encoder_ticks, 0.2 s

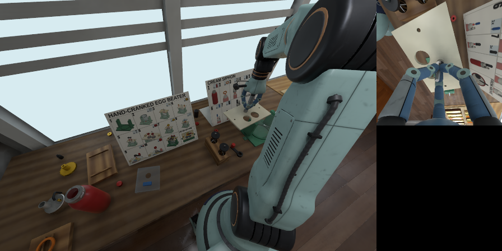R joints 40 14 98 0 68 8, 346 -295 248, -8 0 -100, 67 -74 -6, 2, tips 0 -9 147, 7 4 147, -8 4 146. Torso joints 318. Base. Head -25 50. Camera 38 177 666, 58 -27 -77, -42 -91 0
2500,2208,3162,2047,2826,2143,2,0,-9,147,7,4,147,-8,4,146,318,0,0,2048,1763,2616

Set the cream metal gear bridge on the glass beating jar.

2563,2280,3062,2037,2859,2140,11,0,9,137,-12,-11,131,13,-7,130,318,0,0,2048,1764,2617
